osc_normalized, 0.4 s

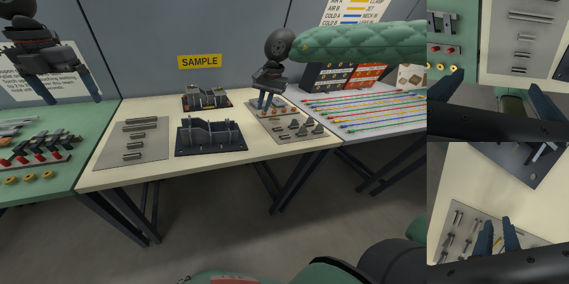R 626 -293 109, 0 1 -100, 73 69 0, 17. L 571 311 213, 0 0 -100, -4 -100 0, 110. Camera 142 -13 389, 73 -12 -67, -16 -99 0

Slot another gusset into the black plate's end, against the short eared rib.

[-0.072, -0.586, -0.004, 0.004, 0.001, -0.646, 0.69, 0.000, -0.006, 0.002, 0.000, 0.000, 0.000, -1.00]
